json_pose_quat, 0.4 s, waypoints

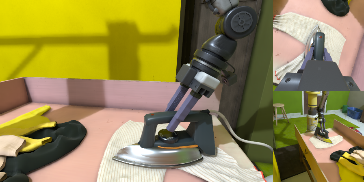R 347 -11 516, 46 1 -89, 33 -93 16, 31. Camera 365 321 690, 18 -94 -29, -98 -18 -1
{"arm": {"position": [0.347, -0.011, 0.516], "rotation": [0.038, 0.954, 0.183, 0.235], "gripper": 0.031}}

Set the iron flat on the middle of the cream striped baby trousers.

{"arm": {"position": [0.347, -0.011, 0.514], "gripper": 0.060}}
